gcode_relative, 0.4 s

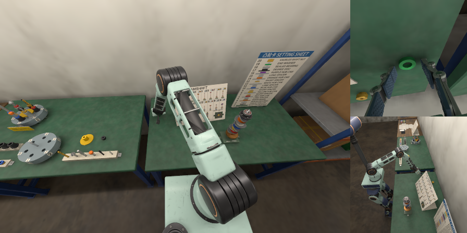R 660 240 25, 56 13 -82, -22 98 0, 58. Base. Camera -4 131 805, 62 -4 -78, -6 -100 0

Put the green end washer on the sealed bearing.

G91 G1 X-0.2 Y-0.4 Z-0.2 A0.0 B0.1 C-0.3 S17.8
